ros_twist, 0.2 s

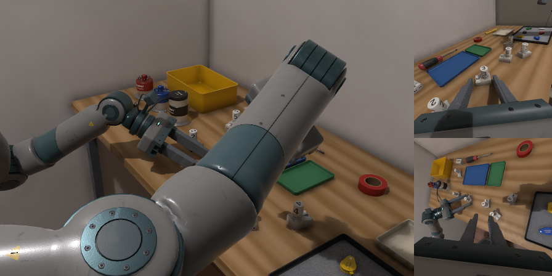R 624 278 980, -20 54 -82, 57 -61 -55, 30. L 515 494 819, 87 -12 -48, -14 -99 0, 58. Camera 584 -402 1392, -7 87 -49, 100 8 1

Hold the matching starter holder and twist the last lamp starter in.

right_twist: {linear: {x: 0.000, y: 0.000, z: 0.000}, angular: {x: 0.00, y: 0.00, z: 0.00}}
right_gripper: {position: 0.030}
left_twist: {linear: {x: 0.000, y: 0.000, z: 0.000}, angular: {x: 0.00, y: 0.00, z: 0.00}}
left_gripper: {position: 0.058}
